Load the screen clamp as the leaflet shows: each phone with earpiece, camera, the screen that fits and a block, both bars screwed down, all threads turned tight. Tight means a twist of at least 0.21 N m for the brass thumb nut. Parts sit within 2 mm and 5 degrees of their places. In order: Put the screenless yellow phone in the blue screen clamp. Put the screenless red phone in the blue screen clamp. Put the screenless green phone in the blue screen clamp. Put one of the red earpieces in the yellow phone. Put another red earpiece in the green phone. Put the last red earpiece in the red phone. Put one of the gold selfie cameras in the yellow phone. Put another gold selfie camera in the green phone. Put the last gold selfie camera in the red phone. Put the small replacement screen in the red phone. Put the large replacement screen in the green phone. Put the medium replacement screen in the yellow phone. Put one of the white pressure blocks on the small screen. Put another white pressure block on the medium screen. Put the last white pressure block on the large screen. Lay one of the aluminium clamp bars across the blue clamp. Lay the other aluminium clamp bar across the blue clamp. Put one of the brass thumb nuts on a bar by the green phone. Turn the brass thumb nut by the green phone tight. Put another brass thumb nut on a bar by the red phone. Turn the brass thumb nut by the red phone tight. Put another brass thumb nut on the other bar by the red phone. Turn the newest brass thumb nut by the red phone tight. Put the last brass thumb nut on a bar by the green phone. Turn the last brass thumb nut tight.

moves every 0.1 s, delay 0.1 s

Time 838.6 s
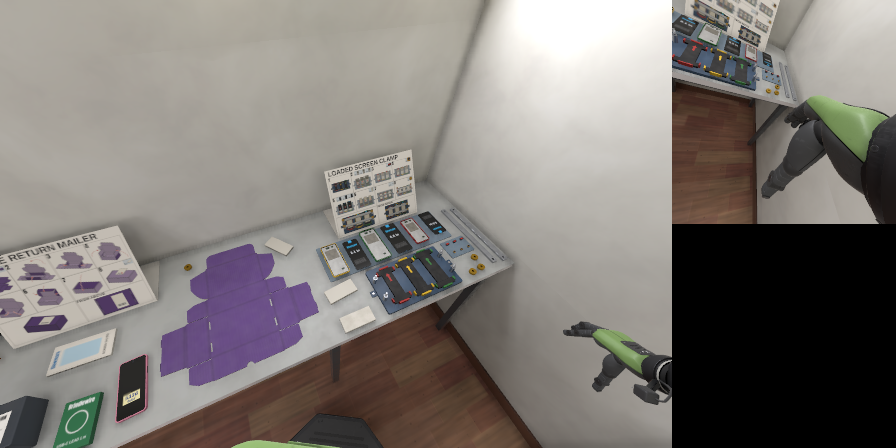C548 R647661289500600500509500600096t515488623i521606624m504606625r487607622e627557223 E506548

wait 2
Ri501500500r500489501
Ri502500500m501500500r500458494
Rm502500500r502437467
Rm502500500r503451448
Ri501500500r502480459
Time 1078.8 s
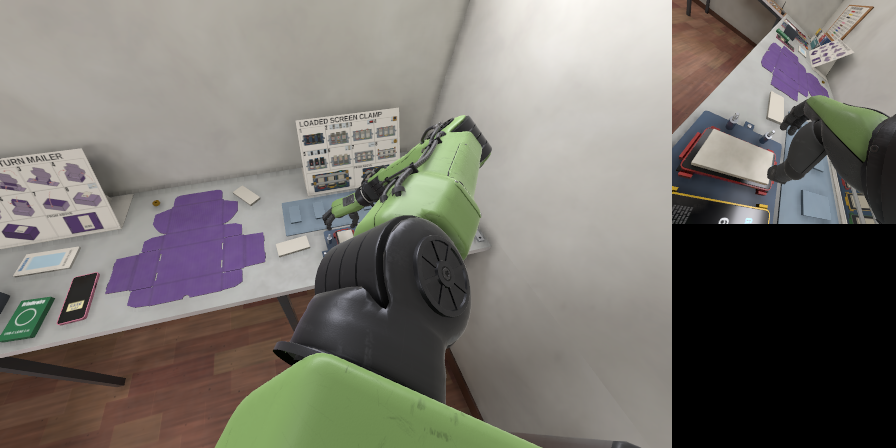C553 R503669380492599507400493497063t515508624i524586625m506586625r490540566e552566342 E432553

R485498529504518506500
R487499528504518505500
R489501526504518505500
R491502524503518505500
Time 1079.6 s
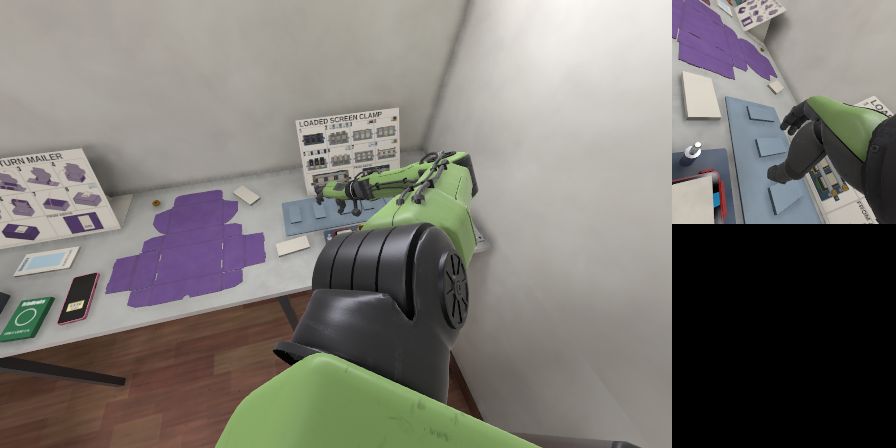C553 R494670402487597522414478546063t515508624i524586625m506586625r490540566e553579337 E432553

R496506518501518503500
R497506517501519503500
R497506517501519503500
R496506517501519503500
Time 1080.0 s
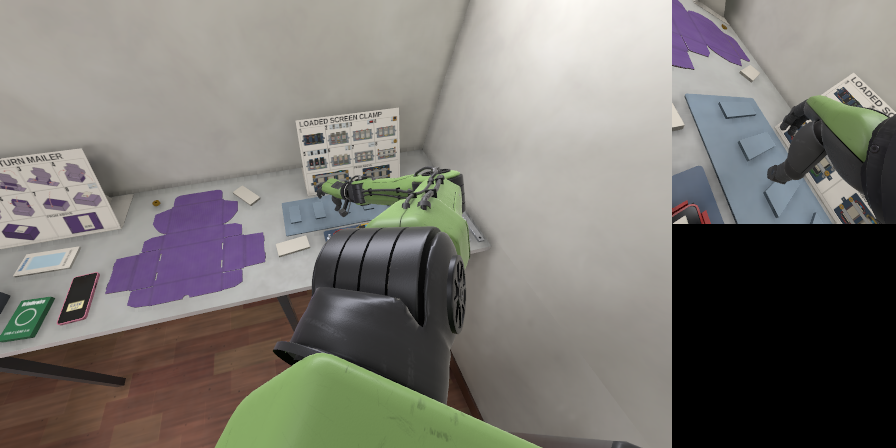C553 R493672409489596526430473567063t515508624i524586625m506586625r490540566e550587335 E432553

R497505516500518502500
R496505515500519503500
R496504515499519503500
R496504514499519503500
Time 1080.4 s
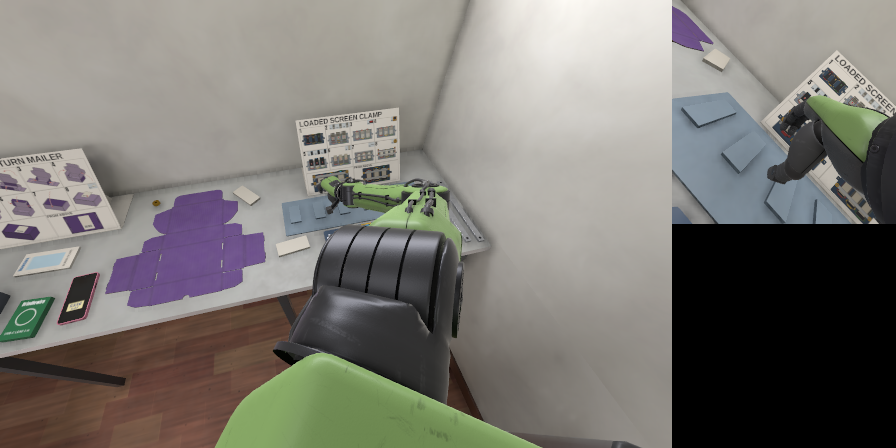C553 R492674415492595529452471583063t515508624i524586625m506586625r490540566e545594333 E432553

R496502513499519502500
R495501513499518502500
R495500513498518503500
R495499513498519503500
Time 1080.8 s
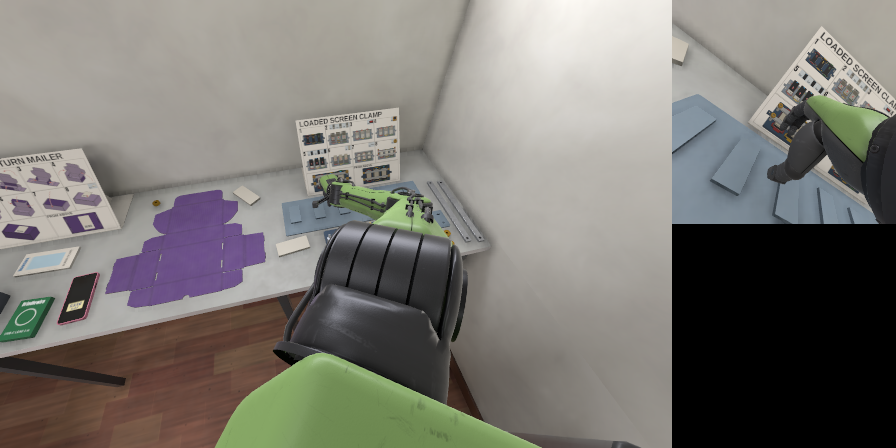C553 R490676421496596528476472593063t515508624i524586625m506586625r490540566e537600332 E432553

R495498512497519503500
R495496510497519503500
R496495508497518503500
R496494508497518503500
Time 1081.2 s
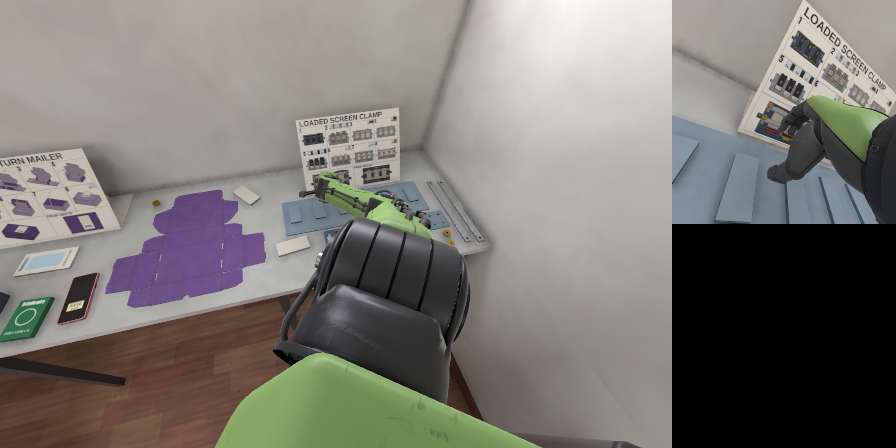C553 R488675425499597525504475597063t515508624i524586625m506586625r490540566e527603333 E432553

R496494506496518503500
R496494505495518502500
R497493503495518502500
R498493501495518502500
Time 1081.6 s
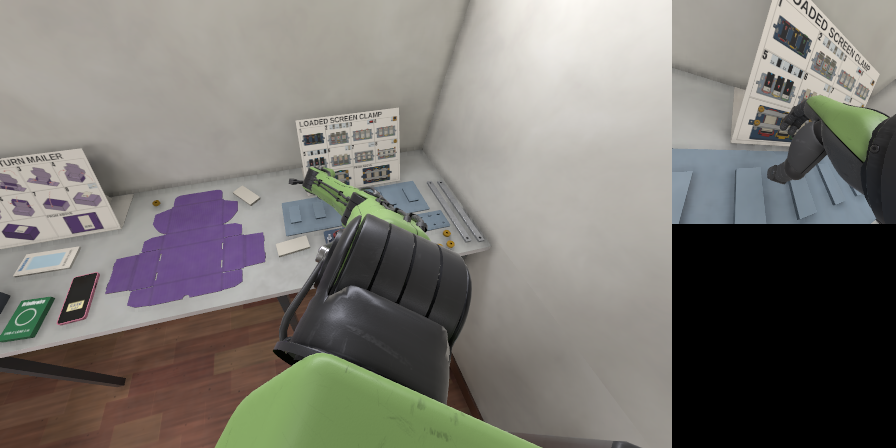C553 R486673427500598519529482594063t515508624i524586625m506586625r490540566e516603335 E432553

R498492498494518502500
R498492496494518502500
R497491494493518502500
R498491492493517501500
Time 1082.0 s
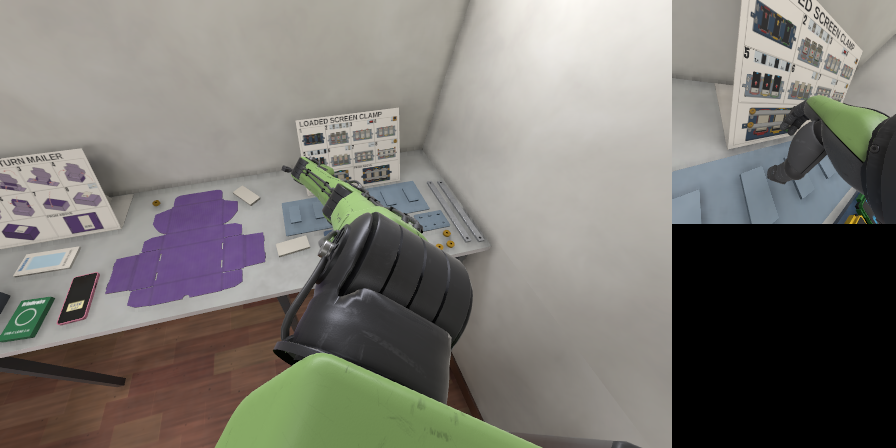C553 R486670426500599510553491584063t515508624i524586625m506586625r490540566e506600337 E432553

R497492492493514501500
R498494493495511501500
R498496495496507500500
R499497496498504500500
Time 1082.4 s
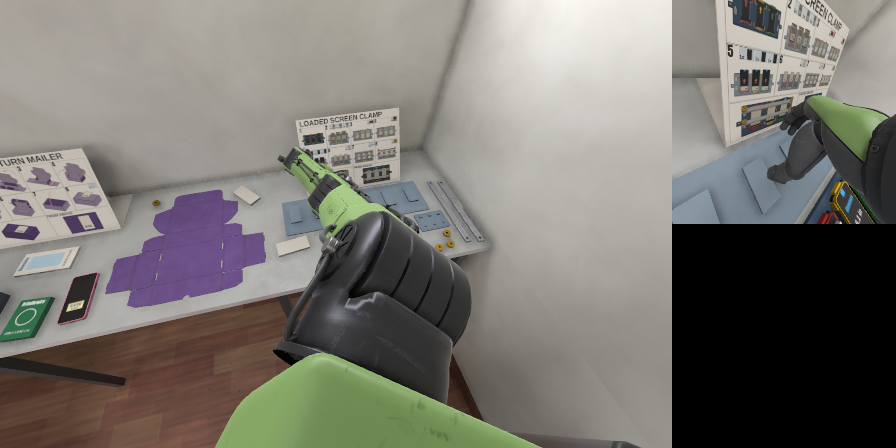C553 R485667423500600502568499573063t515508624i524586625m506586625r490540566e499595340 E432553

R500498498499502500500
R500499499
hold
hold
B503500501
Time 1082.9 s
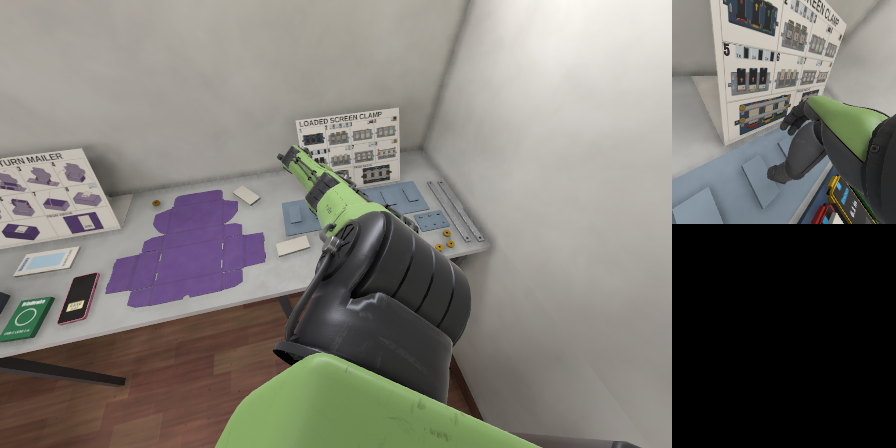C553 R484667422500600500570500571063t515508624i524586625m506586625r490540566e497595340 E432553

B513500504
B526500508
B540500513
B551501518
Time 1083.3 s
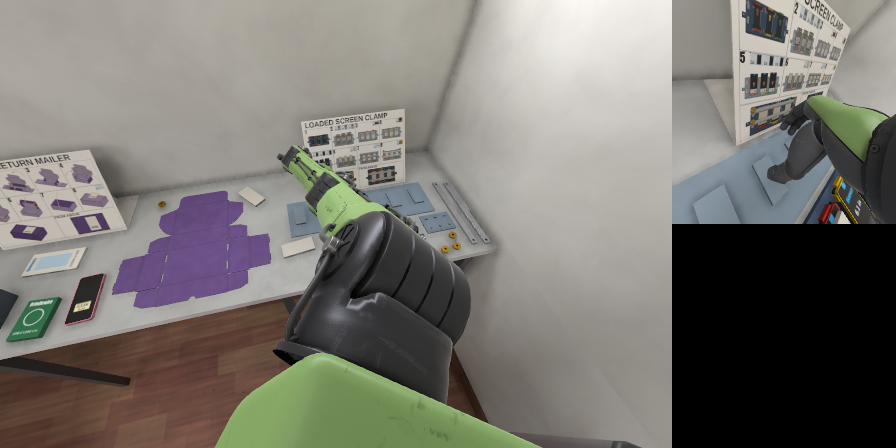C553 R484667422499600500570500572063t515508624i524586625m506586625r490540566e498595340 E432553

B560501521
R498500499 B564501521
B566501520
B564501521
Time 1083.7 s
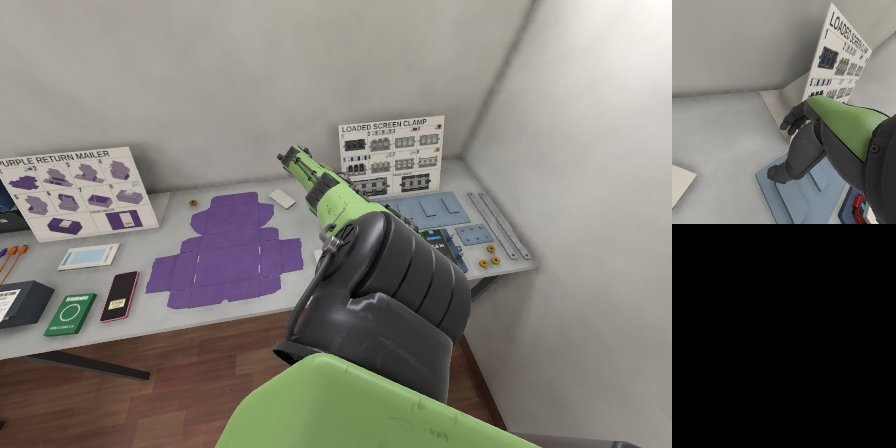C553 R484667422500600500570500571063t515508624i524586625m506586625r490540566e502595339 E432553

B558501519
B550501516
R502499499 B539501512
B525500507
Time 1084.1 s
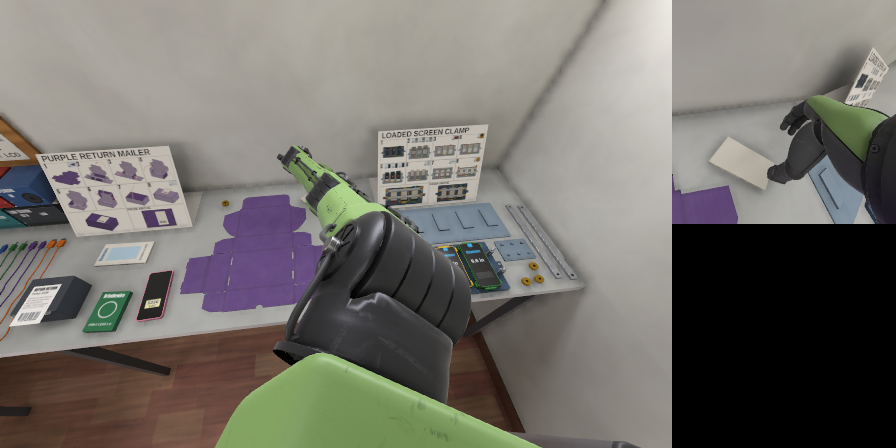C553 R485667422500600500570500571063t515508624i524586625m506586625r490540566e501595339 E432553

B511500502
hold
hold
hold
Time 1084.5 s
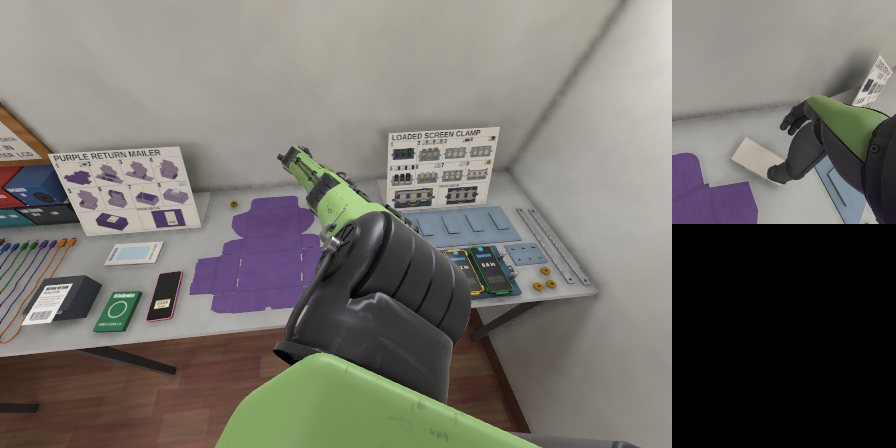C553 R484667422500600500570500571063t515508624i524586625m506586625r490540566e497595340 E432553

hold
hold
hold
hold
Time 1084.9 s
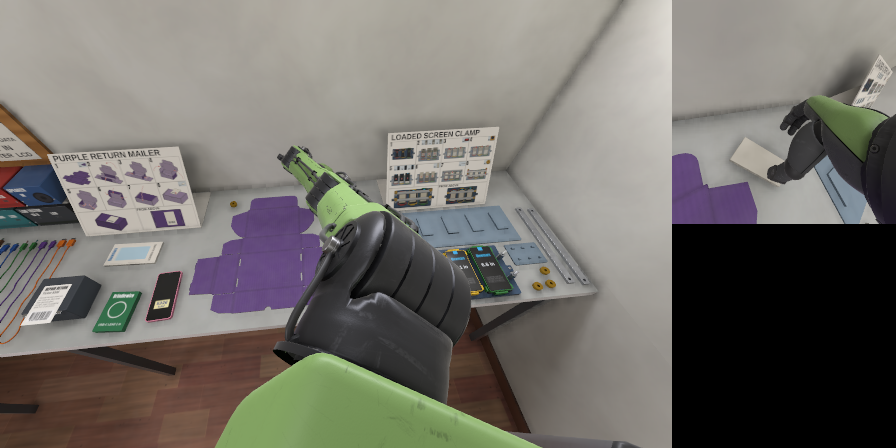C553 R485667422500600500570500571063t515508624i524586625m506586625r490540566e498595340 E432553

hold
R500504500e500504500
R499512500e500512500
R500520500e500519500
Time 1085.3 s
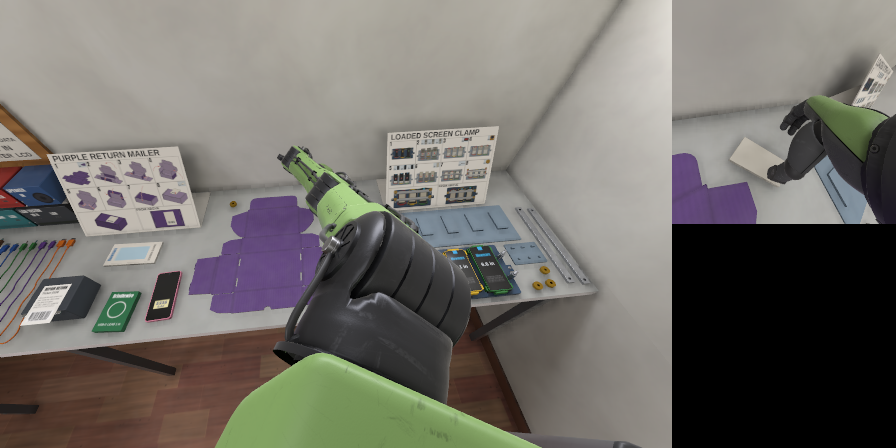C553 R485667422500600500570500571063t515508624i524586625m506586625r490540566e497594340 E432553

R500526500e499522500
R500528500e498523500
R499526500e499524500
R499524500e500524500
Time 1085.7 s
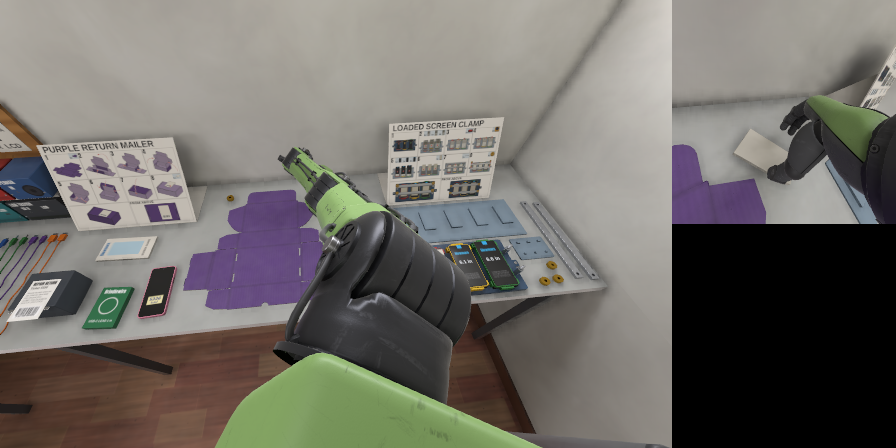C553 R484669422499600500570501572063t515508624i524586625m506586625r490540566e497593340 E432553

R500523501e500523500
R500522501e501523500
R500516501e502522501
R499509500e502513500
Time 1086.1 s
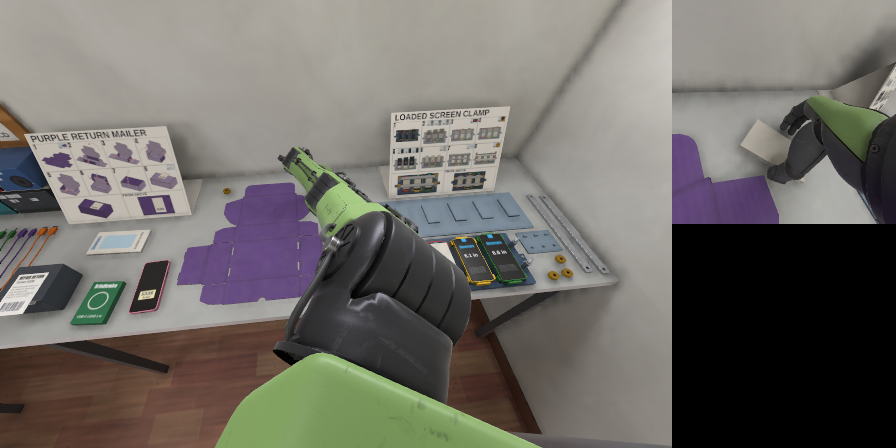C553 R484668422499600500570500572063t515508624i524586625m506586625r490540566e497593340 E432553

hold
R500499499t500499500
hold
hold
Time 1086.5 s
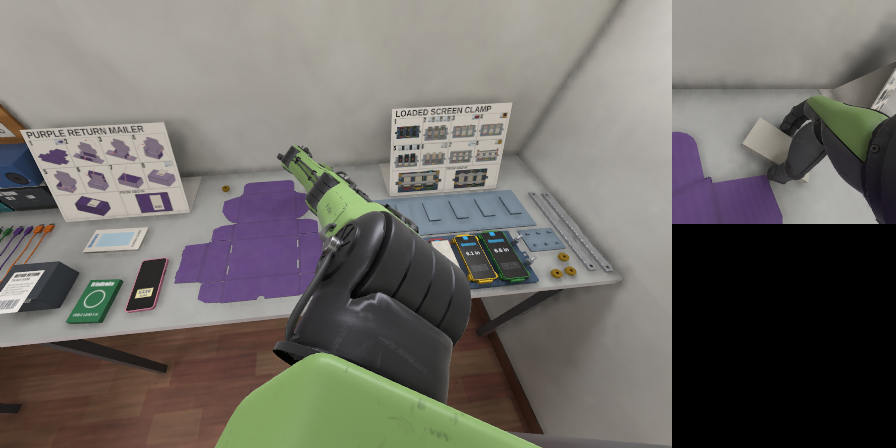C553 R484667422500600500570500571064t515507624i524586625m506586625r490540566e497595340 E432553

Rt500503500i500497500m500498500
Rt500505500i500495500m500495500
Rt500505500i500495500
Rt500505500i500495500m500495500
Rt500504500i500495500m500495500
Rt500504500
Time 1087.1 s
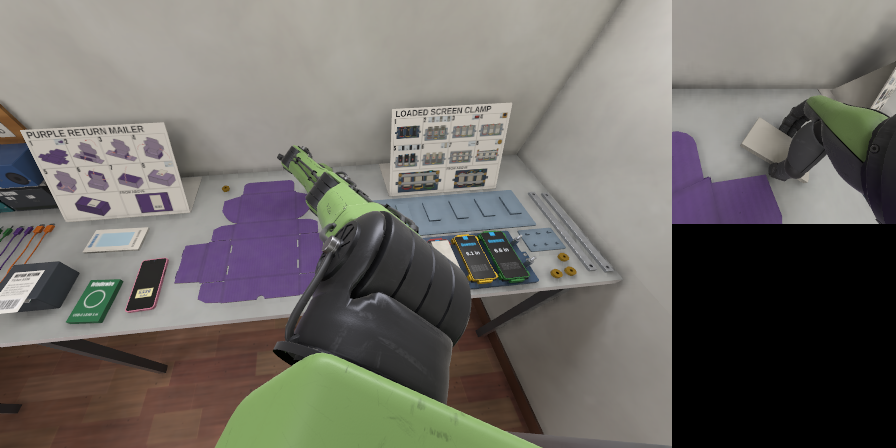C553 R484667422500600500570500571052t515513624i524580625m506580625r490540566e497595340 E432553

Ri500499500m500499500
Rt500508500i499498500m500498500r500500498
Rt501512499i499496500m500496499r500500497
Rr500500497
Rt501512498i500493499m500494499r500500497
Rr500500497
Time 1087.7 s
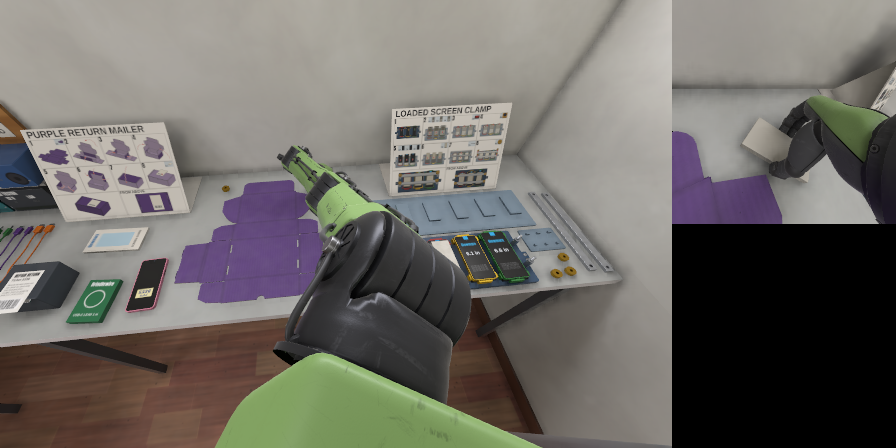C553 R484667422500600500570500571050t515515625i523580626m506579625r490540563e497595340 E432553

Rm500493499r500500497
Rm500494499r500500497
R500497500
R500492500r500501498e500492500
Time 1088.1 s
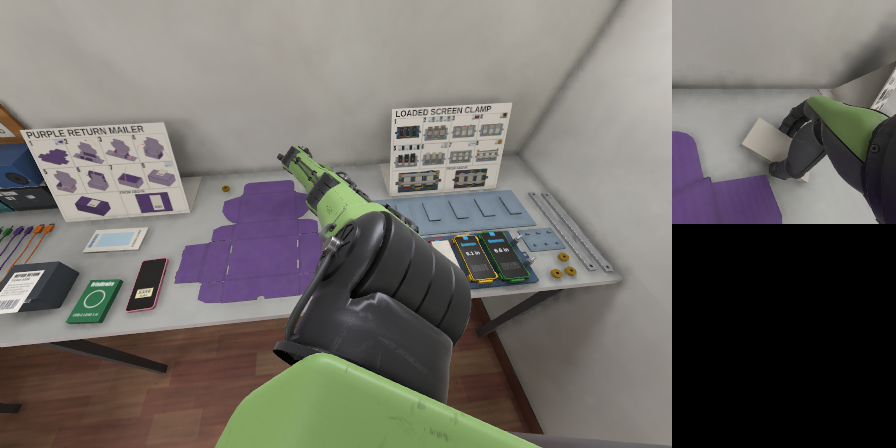C553 R484667422500600500570500571050t515514624i524579625m506579625r490540559e497595340 E432553

R500484500e500483500
R500477499e500478500
R500472498r500501499e501477500
R500471499e502476500
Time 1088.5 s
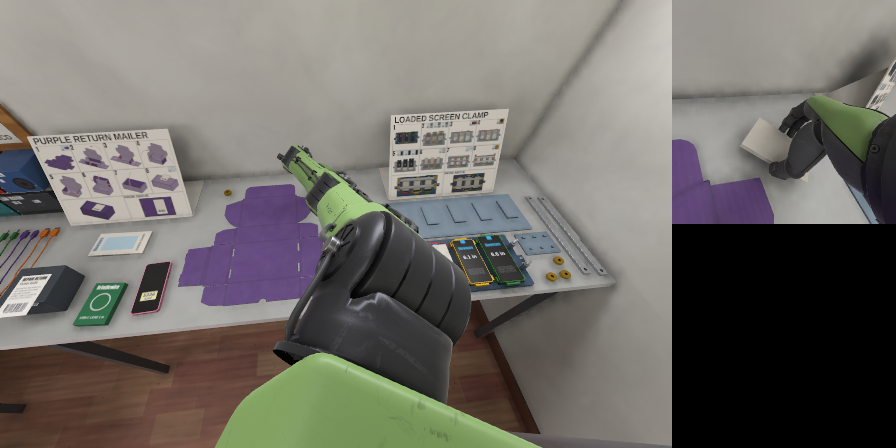C553 R484667422500600500570500571050t515514624i524579625m506579625r490541557e497596340 E432553

R500472500e501476500
R501474499r499501499e500476500
R501474499e500477500
R500475499e500477500
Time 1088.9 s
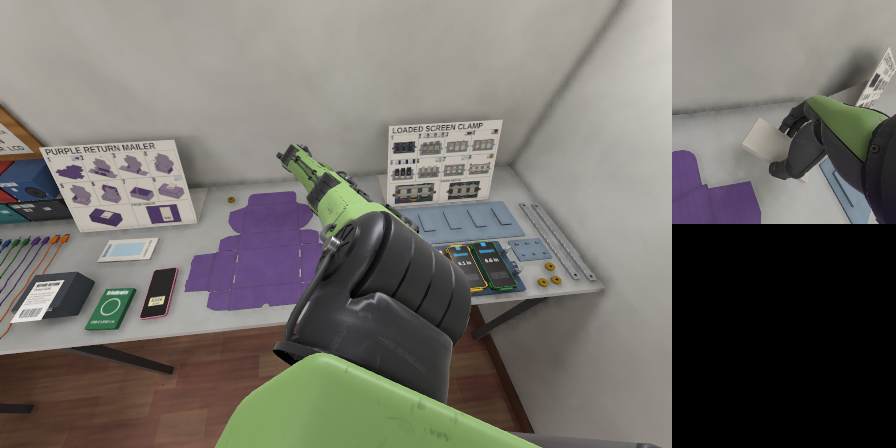C553 R484666422501600500570500571050t515514624i524579625m506579625r490543556e498596340 E432553

R500476499e500476500
R500476499e500477500
R500475499e500476500
R500477499e500477500
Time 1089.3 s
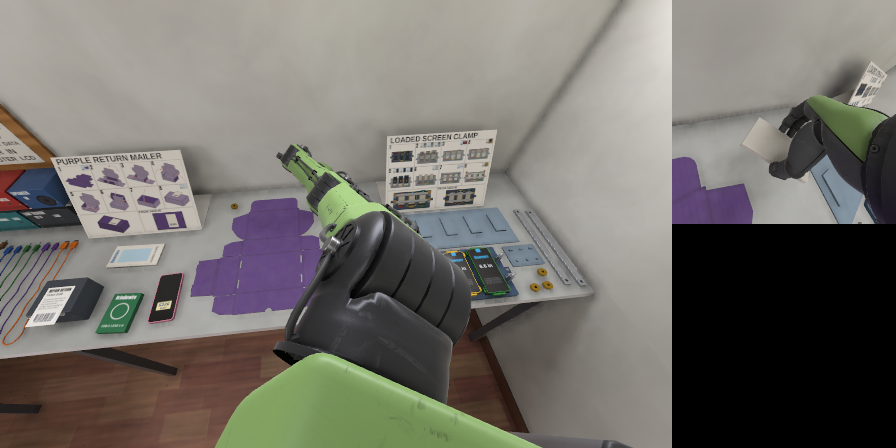C553 R484666422501600500570500571050t515514624i524579625m506579625r489543556e498596340 E432553

R501482499e498477500
R501489499e498485500
hold
hold
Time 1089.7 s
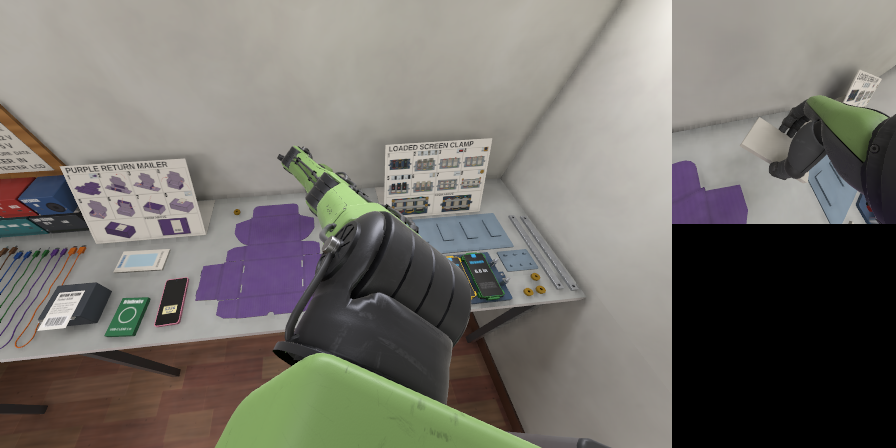C553 R484667422500600500570500571050t515514624i524579625m506579625r489543556e497595340 E432553

hold
hold
hold
R496504490500502499500
R491510479500503499500
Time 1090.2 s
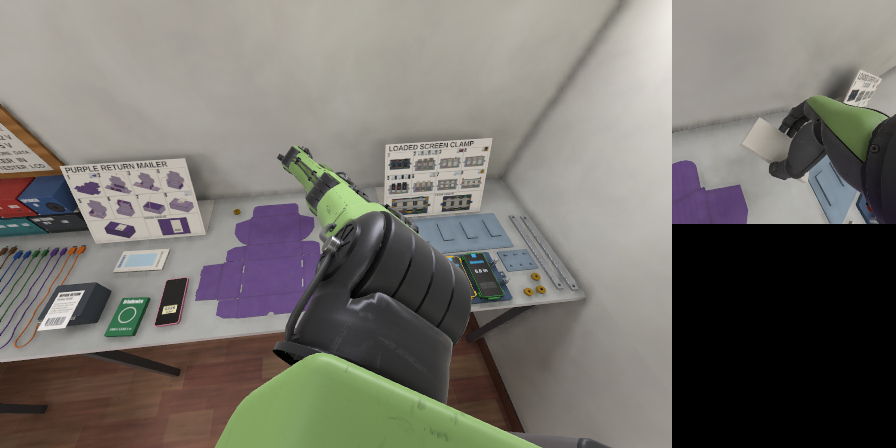C553 R484667422500600500570500571050t515514624i524579625m506579625r489543556e497595340 E432553

R487516467499504498500
R487517460500505498500
R487517455500506499500
R489515454500506500500
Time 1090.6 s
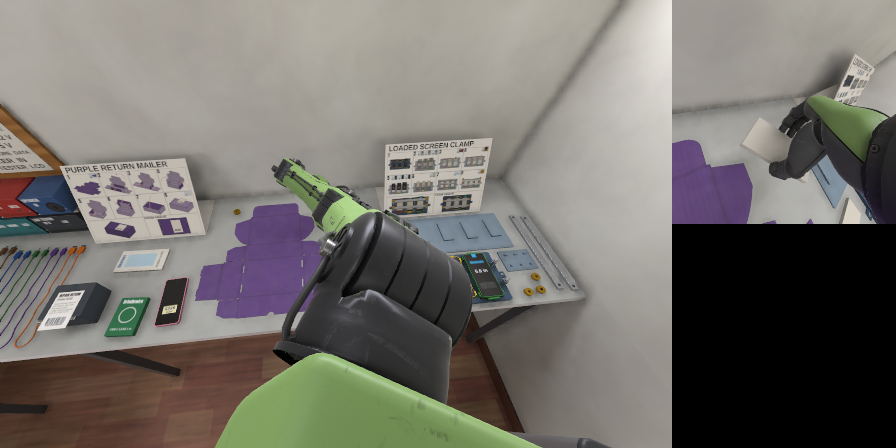C553 R480673410502600500574499567050t515514624i524579625m506579625r489543556e502603334 E432553

R490513454500505500500
R491512455500505501500
R493509461500504501500
R494506470500503501500
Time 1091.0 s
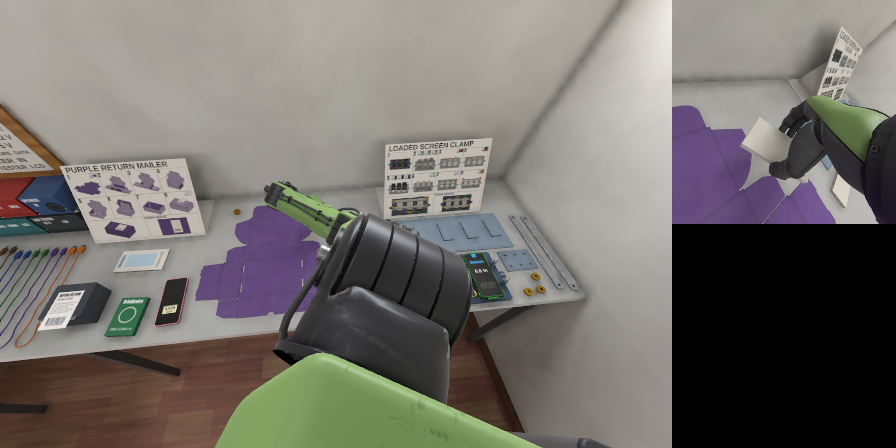C553 R476678391502600500579499562050t515514624i524579625m506579625r489543556e509612326 E432553

R496504480500502501500
R497503487
hold
hold
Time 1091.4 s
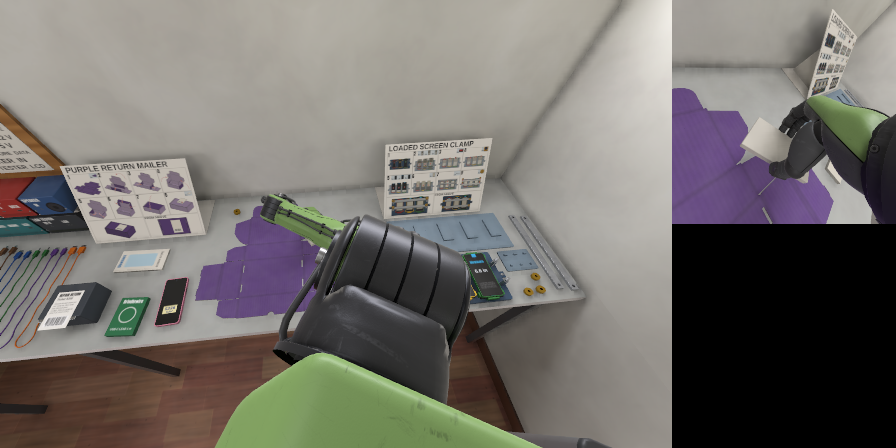C553 R475680382500600501581500559050t515514624i524579625m506579625r489543556e512616322 E432553

hold
hold
hold
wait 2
B494500493
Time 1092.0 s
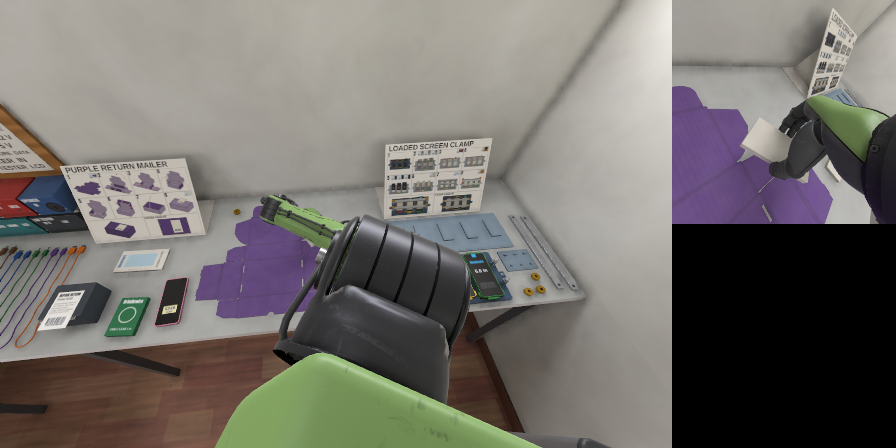C553 R475680382500600500581500559050t515514624i524579625m506579625r489543556e512616321 E432553

B484500479
R502499499500501500500 B473501463
B463502448
R505499499 B454503437
